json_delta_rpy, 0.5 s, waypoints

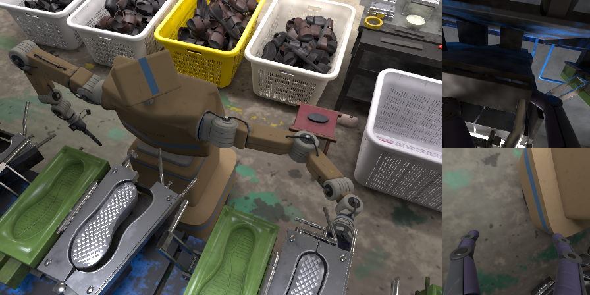R 82 -436 362, -12 30 -95, 35 91 24, 126, tips 0 -74 146, 0 74 147. L 435 731 758, 99 -10 13, 13 97 -21, 92, tips 0 10 146, 0 -99 132. Camera 816 571 1694, -56 -23 -80, -39 92 0

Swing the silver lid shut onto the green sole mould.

{"right": {"position": {"x": 0.2, "y": -0.6, "z": -0.1}, "rotation": {"roll": 0.3, "pitch": 0.0, "yaw": 0.4}}, "left": {"position": {"x": 1.9, "y": 6.8, "z": 16.2}, "rotation": {"roll": 15.0, "pitch": -2.3, "yaw": 2.0}, "grip": 0.65, "thumb": {"thumb_x": 0.0, "thumb_y": -7.6, "thumb_z": -3.4}, "index": {"index_x": 0.0, "index_y": -1.0, "index_z": -0.5}}}
